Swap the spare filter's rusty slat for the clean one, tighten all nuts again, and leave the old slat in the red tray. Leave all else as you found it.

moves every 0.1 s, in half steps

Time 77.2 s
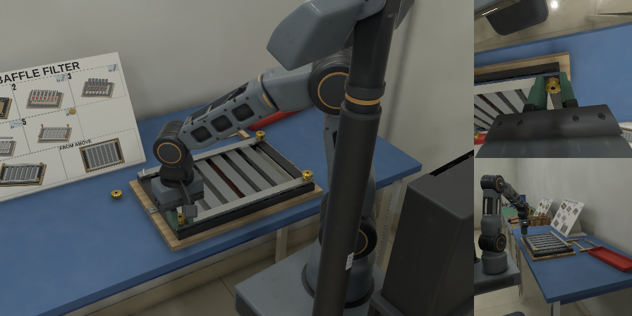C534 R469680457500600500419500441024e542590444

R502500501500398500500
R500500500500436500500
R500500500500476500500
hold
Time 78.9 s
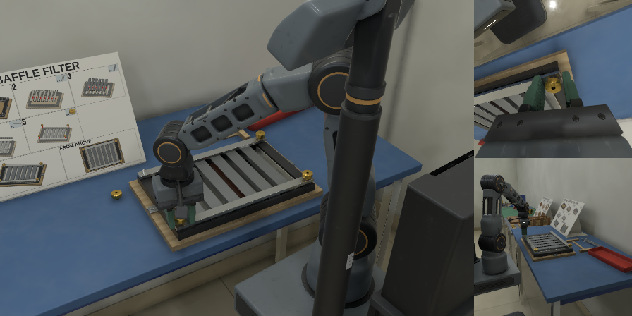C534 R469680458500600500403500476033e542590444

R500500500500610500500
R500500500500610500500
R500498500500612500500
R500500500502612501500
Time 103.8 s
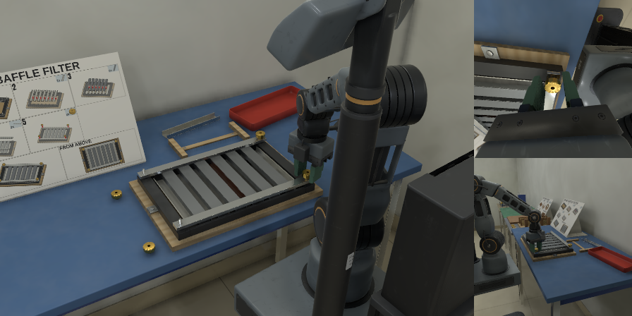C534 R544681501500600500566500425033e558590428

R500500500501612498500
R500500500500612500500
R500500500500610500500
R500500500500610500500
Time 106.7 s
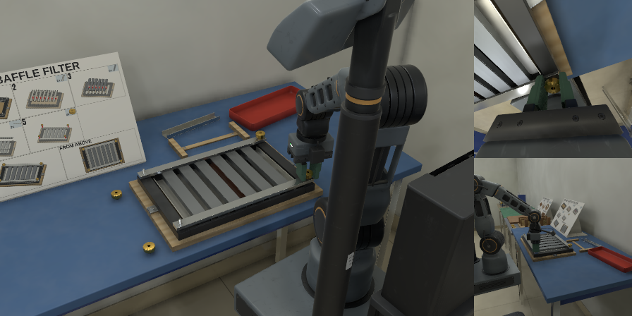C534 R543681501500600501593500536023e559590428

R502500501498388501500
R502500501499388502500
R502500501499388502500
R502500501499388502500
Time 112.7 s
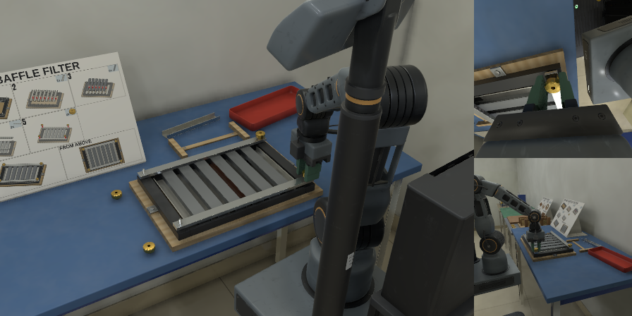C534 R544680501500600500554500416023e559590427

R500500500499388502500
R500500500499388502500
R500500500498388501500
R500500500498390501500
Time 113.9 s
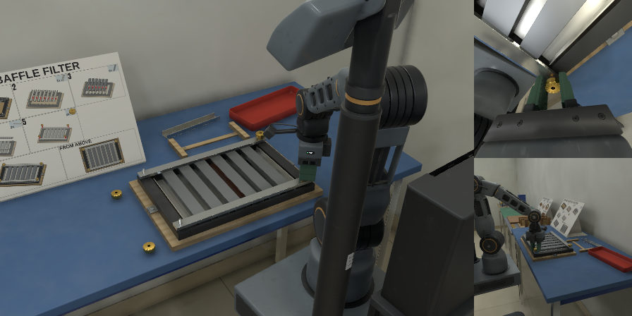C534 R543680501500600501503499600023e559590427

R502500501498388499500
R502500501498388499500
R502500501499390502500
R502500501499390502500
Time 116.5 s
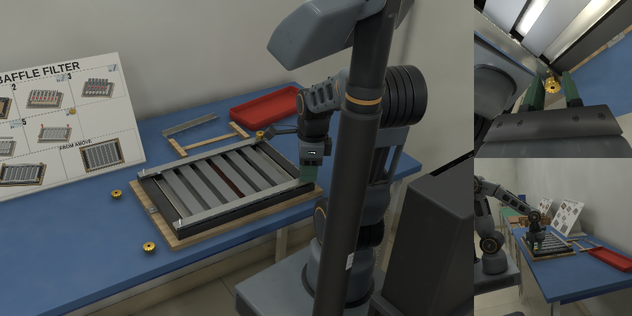C534 R544680501500600500520500598033e559590428

R500500500500612500500
R500500500501612498500
R500500500501610498500
R500500500500612500500
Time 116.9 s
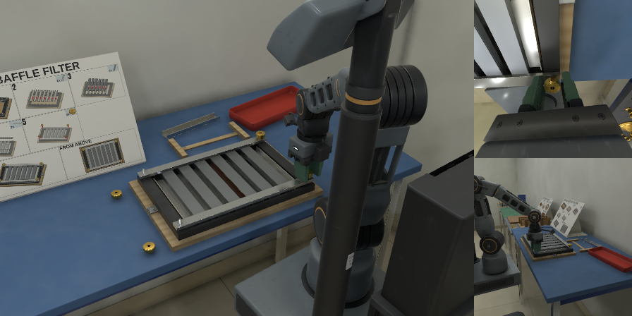C534 R544680501500600501586499551033e559590427

R500500500500612500500
R500500500500612500500
R500500500500610500500
R500500500500610500500
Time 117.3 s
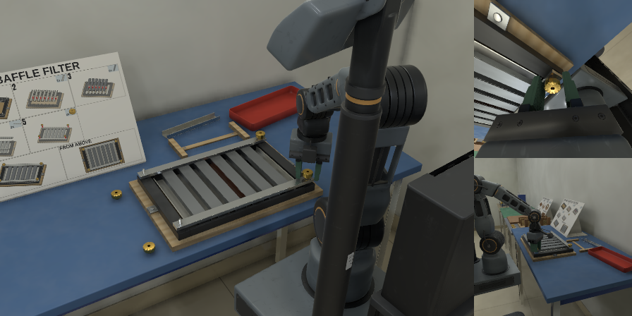C534 R544680501500600500595500469033e559590427

R500500500500612500500
R500500500500612500500
R500500500501612498500
R500500500501612498500
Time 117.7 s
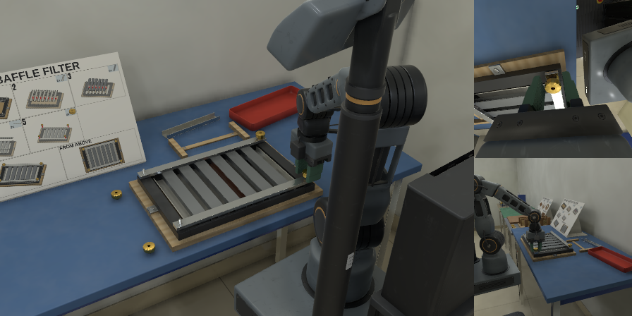C534 R544680501500600500539500408033e559590428

R498500499500610500500
R500500500500610500500
R500500500500612500500
R500500500500612500500
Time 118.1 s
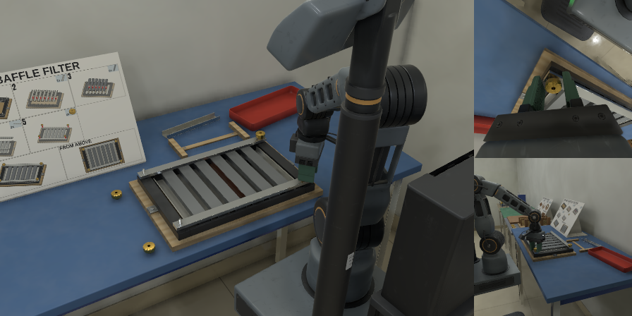C534 R544680501500600500458500409033e559590428

R500500500501586498467
R500500500501542498500
R500498500500510500500
hold
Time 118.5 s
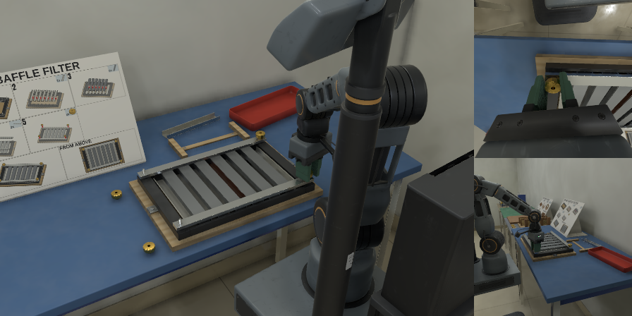C534 R544680501500600500426500433024e559590428

hold
hold
R500500500500474500500
R500498500500430500500
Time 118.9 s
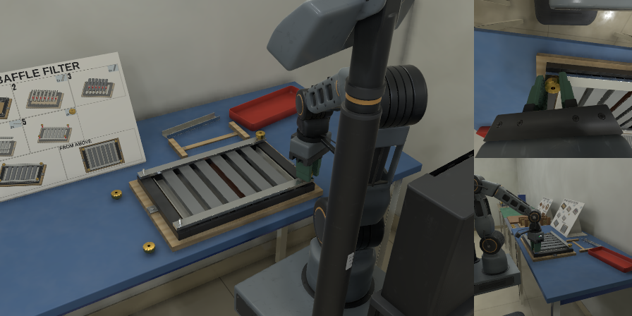C534 R544680501500600500437500422023e559590428

R500498500499400502500
R500500500499390502500
R500500500499388502500
R500498500499388502500
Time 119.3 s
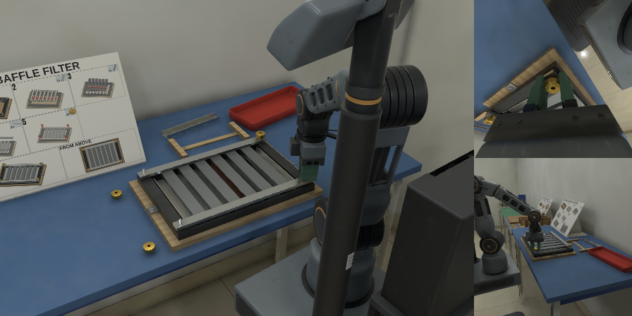C534 R544680501500600501515501401023e559590427

R500498500499388502500
R500498500498388501500
R500498500498388501500
R500500500499388502500
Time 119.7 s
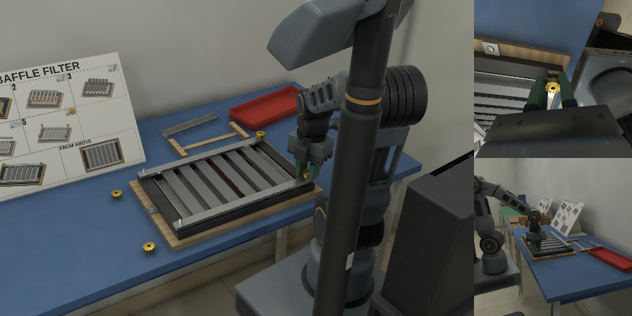C534 R544680501500600500578500437023e559590427

R500500500500388500500
R500500500498390499500
R500498500499390502500
R500498500499388502500
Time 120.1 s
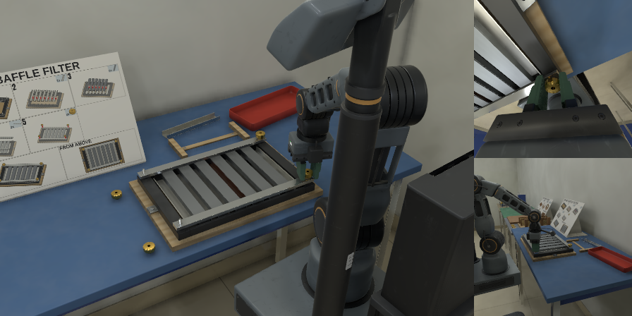C534 R544680501500600501597500526023e559590427

R500498500500388500500
R502500501500388500500
R502500501498388501500
R502500501498388499500
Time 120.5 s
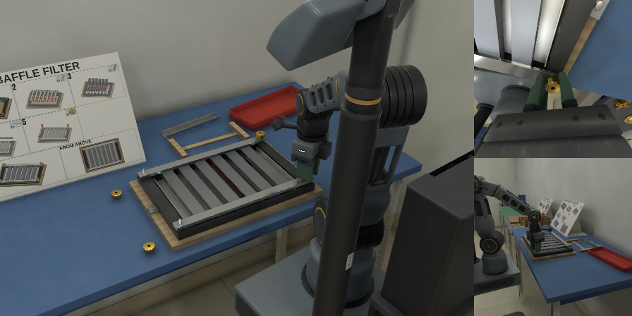C534 R543680501500600500544500590023e559590427

R502498501500388500500
R502498501499388502500
R502498501499388502500
R502500501499388502500
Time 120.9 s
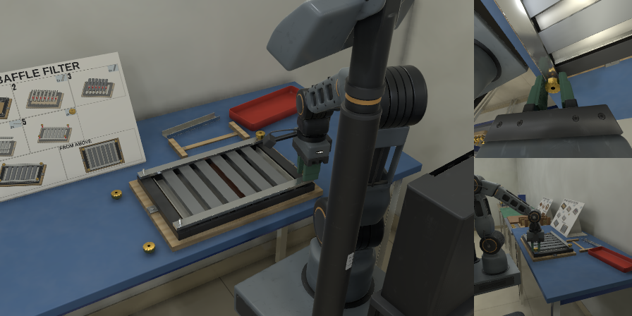C534 R544680501500600500472500596023e559590427

R500500500500390500500
R500500500500390500500
R500498500500388500500
R500494500500388500500
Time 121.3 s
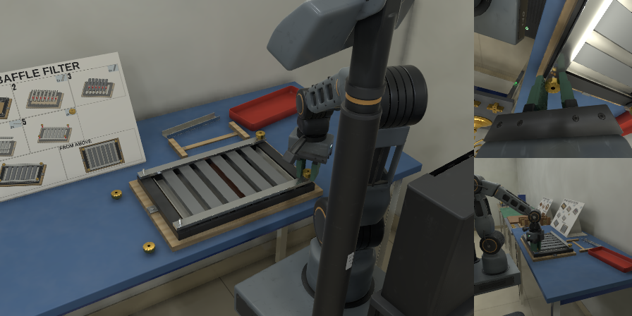C534 R544680501500600500410500543023e559590427

R500492500500414500500
R500496500499458502500
hold
R500500500500500500500
hold
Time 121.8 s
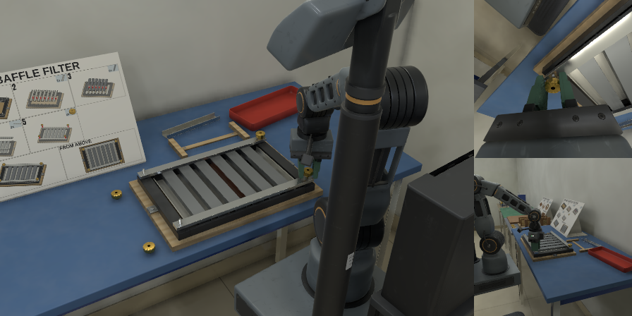C534 R544679501500600500400500505023e559590427

hold
R500488500
R501478502500504500500
R505474504500522500500
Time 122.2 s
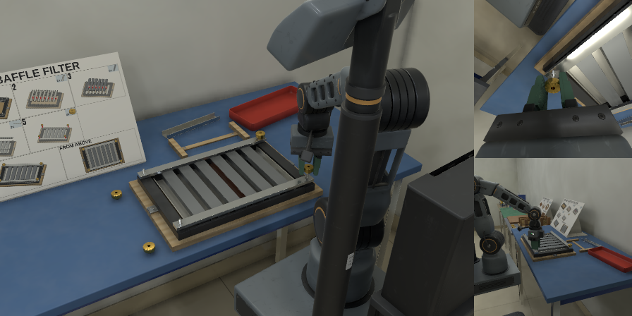C534 R544676501500600500400500508023e559591426

R509478505500544500500
R512486508500568500500
R516496511501586498500
R518500511499592498500
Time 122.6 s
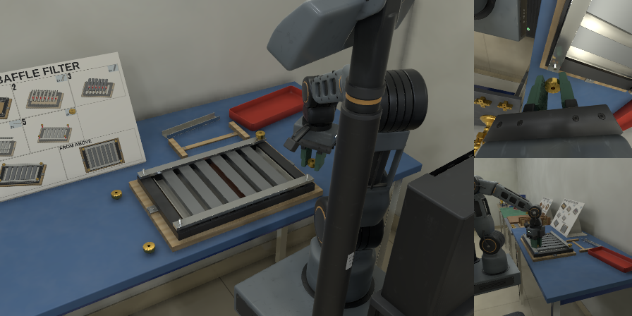C534 R547674503500600500419500559023e558591425

R518500511500594500500
R516500511500594500500
R516500509501594498500
R518500509501594498500
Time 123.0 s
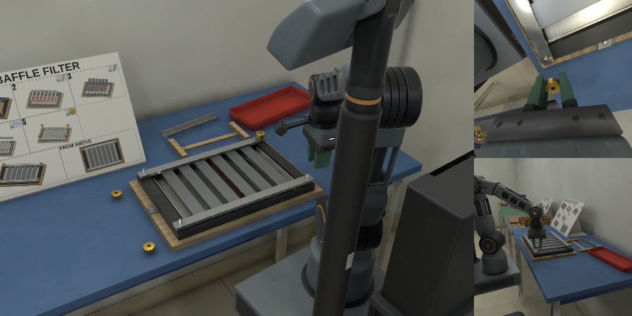C534 R551674505500600500478500597023e557590427

R518500511500594500500
R516500511500594500500
R516500511501594498500
R518498511501594498500
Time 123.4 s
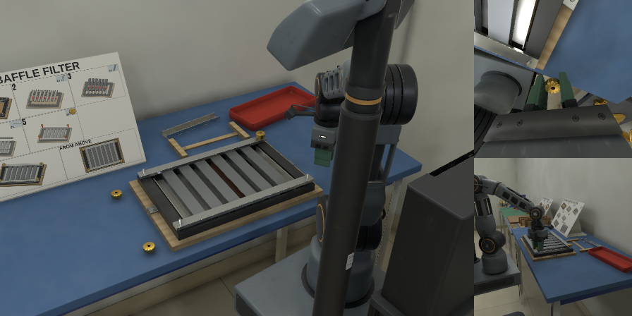C534 R554674507500600500547500588023e556590429

R518498511500594500500
R518500509500594500500
R518500509500594500500
R518504511500592500500
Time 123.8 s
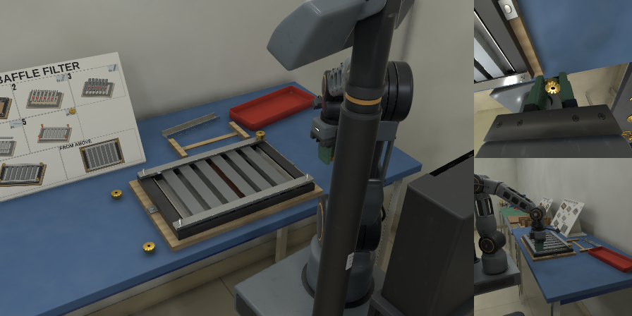C534 R558674509500600500593500536023e555590431

R516514511501588498500
R510544507501566498500
R506572502500538500500
R504574501500516500500
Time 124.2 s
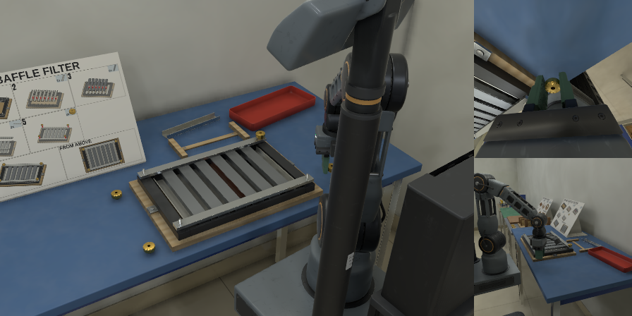C534 R561685511500600500600500494023e556589438

R502558501
R501540498
R499528498500500500500
R498514499
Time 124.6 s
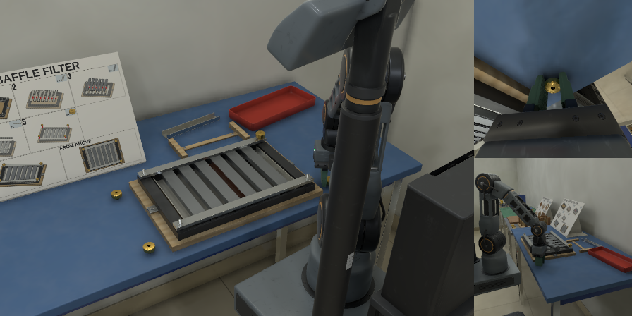C534 R561693511500600500600500493023e556589446

hold
hold
R500502500500500500517
hold
hold
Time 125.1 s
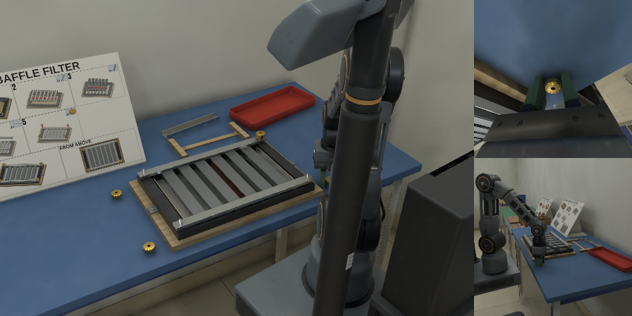C534 R561694511500600500600500493034e556589446

hold
hold
hold
R499496502
R499478502
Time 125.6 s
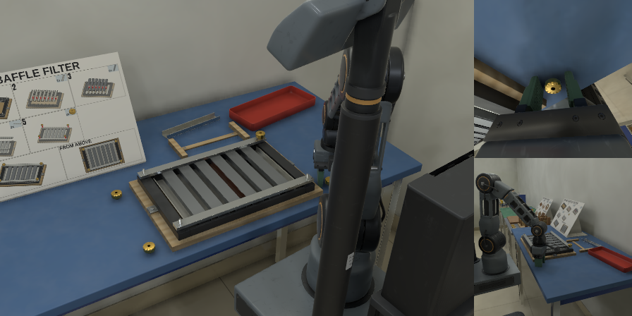C534 R561693511500600500600500493040e556589446

R500456500500500500504
R500432500
R497418503500506500500
R481420517500532500500
